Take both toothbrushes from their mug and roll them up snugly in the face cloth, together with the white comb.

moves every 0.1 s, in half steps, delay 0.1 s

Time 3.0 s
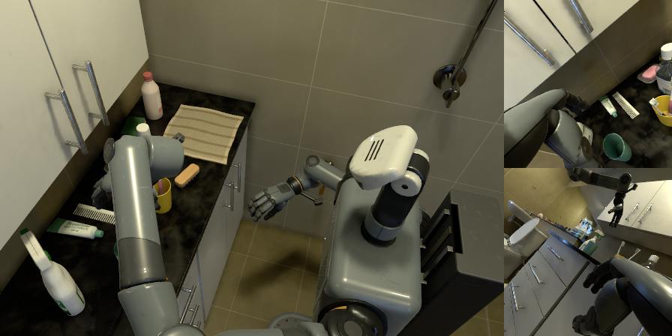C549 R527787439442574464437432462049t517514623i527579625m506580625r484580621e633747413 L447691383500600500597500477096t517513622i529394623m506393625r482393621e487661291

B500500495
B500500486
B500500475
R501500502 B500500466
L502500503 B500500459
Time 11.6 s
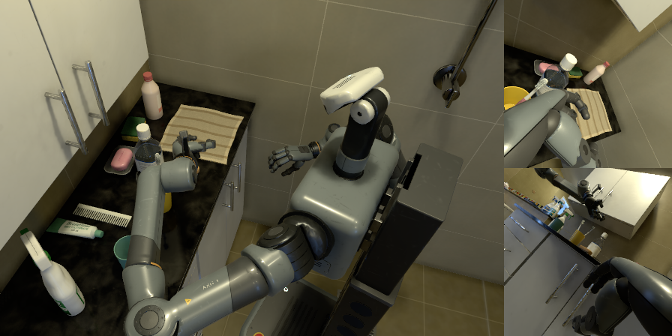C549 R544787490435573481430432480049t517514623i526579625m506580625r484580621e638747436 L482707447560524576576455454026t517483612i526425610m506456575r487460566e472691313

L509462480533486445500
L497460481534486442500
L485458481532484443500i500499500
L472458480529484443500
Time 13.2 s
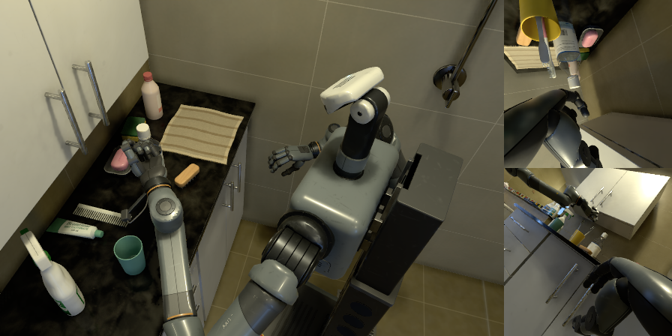C549 R544787490435573481430432480049t517514623i526579625m506580625r484580621e638747436 L435688425442436551498439421031t518486609i527421611m506456575r487460567e492726303

L428546480512480445500e486490507
L429552482511480443500
L432558484509482441500
L438564486509482441500
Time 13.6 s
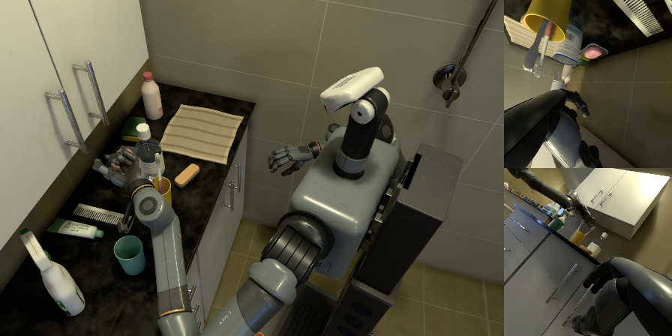C549 R544787490435573481430432480049t517514623i527579625m506580625r484580621e638747436 L416701420411468534484452414031t518486609i527421611m506456575r487460567e488723305

L445568488508482440500
L450570490507482438500
L457574492506482436500
L466574496506482436500
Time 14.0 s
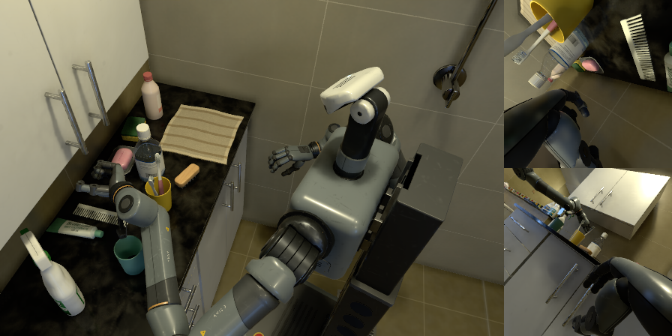C549 R544787490435573482430432480049t517514623i526579625m506580625r484580621e638747436 L405716417402505521478466408031t518486609i527421611m506456575r487460567e484720307

L473570499506484436500
L481568503505486435500
L487564506503486436500e472490535
L494558509503486436500
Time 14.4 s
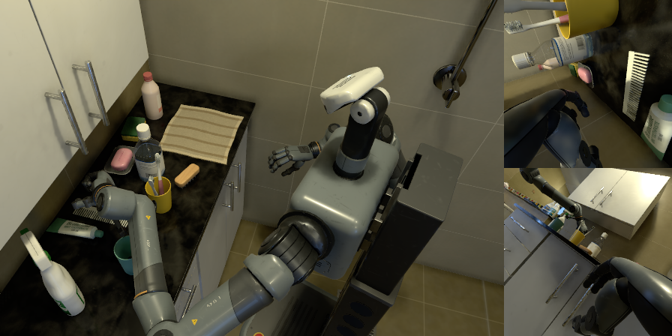C549 R544787490435573482430432480049t517514623i527579625m506580625r484580621e638747436 L400734416414550511478482404031t518486609i527421611m506456575r487460567e478715312

L500554512505486435500
L506546513505488435500
L512542514504488433500
L518540512502488434500
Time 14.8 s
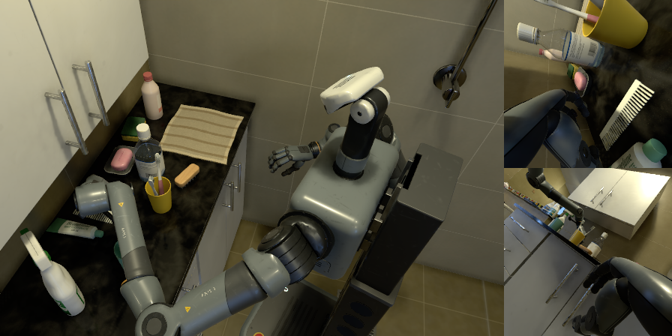C549 R544787490435573482430432480049t517514623i526579625m506580625r484580621e638747436 L401747419448585506482496402031t518486609i527421611m506456575r487460567e472714321

L523538509501490440500
L528536503500494452500
L525530498499496469500
hold
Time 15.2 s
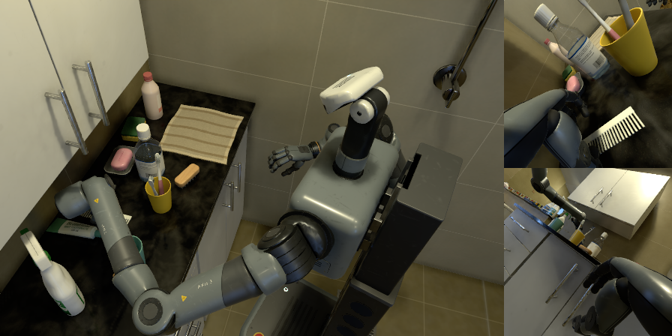C549 R544787490435573481430432480049t517514623i527579625m506580625r484580621e638747436 L408756420486599505489504401031t518486609i527421611m506456575r487460567e469715329

L503502498
L502500499500500500500
L500500500
L497508499
